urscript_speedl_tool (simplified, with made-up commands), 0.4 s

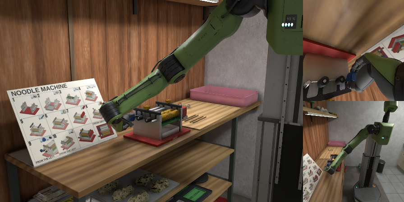R -94 365 1275, 50 -8 86, -47 81 35, 27, tips 15 26 124, 24 67 125, 7 69 124, -10 43 56. Base. Camera 469, 0 22 98, 100 0 0

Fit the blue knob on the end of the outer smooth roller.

speedl(in_tool([0.003, 0.000, 0.004, 0.00, 0.00, 0.00]), a=5)
rq_move(224)
set_thumb([0.006, 0.028, -0.022])
set_index([-0.001, -0.016, -0.010])
set_middle([-0.002, -0.015, -0.009])
set_ring([0.000, 0.000, 0.000])
set_base([0.000, 0.000, 0.000])
